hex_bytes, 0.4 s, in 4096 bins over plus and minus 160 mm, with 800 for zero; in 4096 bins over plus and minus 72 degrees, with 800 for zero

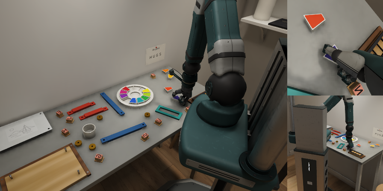R 195 671 805, -44 80 -41, 59 60 54, 0, tips 79 77 81, 22 42 61, 5 41 64. Base. Camera 672, 2 60 80, 100 -3 0

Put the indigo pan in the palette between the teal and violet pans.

7F67FA7EC800800800FFF81D7F17FB800800800800800800800800800
